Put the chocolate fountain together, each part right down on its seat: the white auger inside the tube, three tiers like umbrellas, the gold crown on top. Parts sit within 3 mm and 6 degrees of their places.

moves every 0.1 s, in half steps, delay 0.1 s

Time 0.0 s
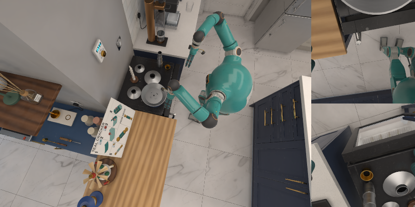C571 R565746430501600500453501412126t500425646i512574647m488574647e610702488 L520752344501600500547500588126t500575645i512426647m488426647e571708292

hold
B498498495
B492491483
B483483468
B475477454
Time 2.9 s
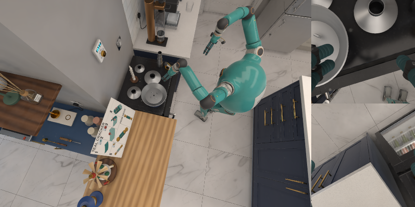C571 R609746456501600500430501428126t500425646i512574647m488574647e668702500 L512753397460590518556508582082t500553646i512453647m488453647e573710322

L443508520516490533500t500501500i500502500m500502500
L443508520516488533500t500491499i500511499m500511499
L443510520516488531500t500498500i500501500m500501500
L443512520516490531500t500496500
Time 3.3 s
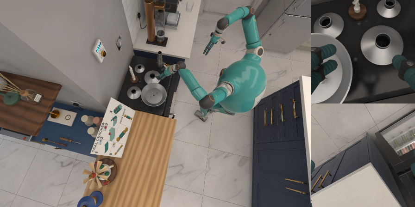C571 R609746456501600500430501428126t500425646i512574647m488574647e668702500 L499754401438575524546510588069t500546646i512459647m488459647e572711322

L443512520518490531500
L444514522518490531500
L442514523516488533500
L438516524516488533500
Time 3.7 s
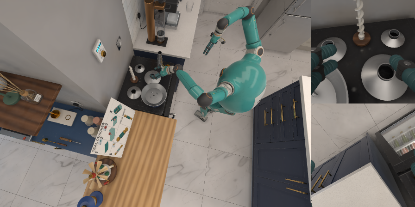C571 R609746456501600500430501428126t500425646i512574647m488574647e668702500 L486757406421556526537508593070t500544646i512457647m488457647e570711326

L435516527516490533500
L430520526518490531500
L428520526518490531500
L426520527516490529500
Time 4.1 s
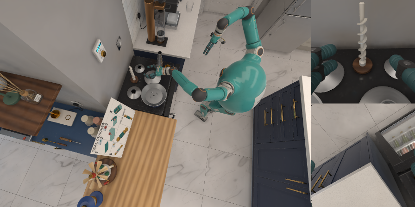C571 R609746456501600500430501428126t500425646i512574647m488574647e668702500 L471760411409533525527504596070t500544646i512457647m488457647e563714336

L430518524513492526500
L447512517508496516500e475528549
L465506509506498507500e485522522
L484500502e492512508
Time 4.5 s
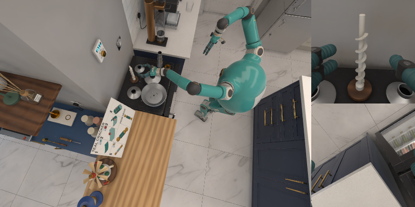C571 R609746456501600500430501428126t500425646i512574647m488574647e668702500 L458763416404517522523500597070t500544646i512457647m488457647e556719350

hold
hold
hold
L490504500t500496500i500504500m500504500
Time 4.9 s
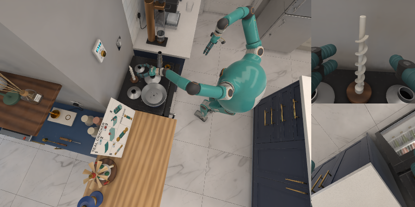C571 R609746456501600500430501428126t500425646i512574647m488574647e668702500 L457763416404517522522500597070t500544646i512457647m488457647e556721351

L480506503t500489500i500512500m500512500e493512512
L473508507t500489500e489520513
L468508506t500488500i500512500m500512500e490518519
L467508506t500498499i500502499m500502499e489520523
